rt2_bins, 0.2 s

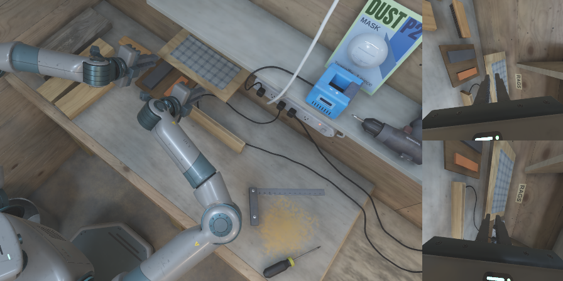R 766 -45 273, 80 0 -60, 60 -1 80, 16. L 767 168 273, 80 -1 -60, 60 -1 80, 16. Base. Camera 318 -373 1193, 34 19 -92, 61 -79 6

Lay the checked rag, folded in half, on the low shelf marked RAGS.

0 128 128 128 128 128 128 224 128 128 128 128 128 128 224 128 128 128
